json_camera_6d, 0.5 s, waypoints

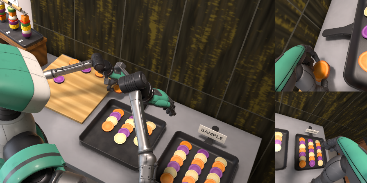R 46 75 1216, -11 72 68, 85 -30 44, 96, tips 15 -12 123, 21 106 124, 4 106 125, -13 107 122, -28 104 102. L -90 -8 1777, -11 65 75, -95 15 -27, 30, tips 15 -16 111, 16 -77 110, 6 -45 63, -10 -43 56, -22 -41 51. Base. Camera 1278, 10 -72 -68
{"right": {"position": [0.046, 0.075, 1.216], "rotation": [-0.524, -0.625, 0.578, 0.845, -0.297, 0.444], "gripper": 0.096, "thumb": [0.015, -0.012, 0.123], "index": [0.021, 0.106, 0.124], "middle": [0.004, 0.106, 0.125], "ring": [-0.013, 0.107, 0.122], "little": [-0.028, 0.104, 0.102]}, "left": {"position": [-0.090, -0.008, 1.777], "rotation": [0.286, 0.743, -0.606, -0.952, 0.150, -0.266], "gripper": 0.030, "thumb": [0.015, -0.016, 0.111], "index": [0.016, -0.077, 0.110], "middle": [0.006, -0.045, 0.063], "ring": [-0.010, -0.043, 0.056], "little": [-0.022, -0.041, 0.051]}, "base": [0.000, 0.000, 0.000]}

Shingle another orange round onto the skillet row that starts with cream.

{"right": {"position": [0.046, 0.075, 1.216], "rotation": [-0.524, -0.626, 0.578, 0.845, -0.297, 0.444], "gripper": 0.096, "thumb": [0.015, -0.012, 0.123], "index": [0.021, 0.106, 0.124], "middle": [0.004, 0.106, 0.125], "ring": [-0.013, 0.107, 0.122], "little": [-0.028, 0.104, 0.102]}, "left": {"position": [-0.034, 0.127, 1.646], "rotation": [0.112, 0.800, -0.590, -0.993, 0.061, -0.105], "gripper": 0.015, "thumb": [0.016, -0.021, 0.110], "index": [0.016, -0.073, 0.109], "middle": [0.006, -0.045, 0.062], "ring": [-0.010, -0.044, 0.055], "little": [-0.021, -0.041, 0.052]}, "base": [0.000, 0.000, 0.000]}
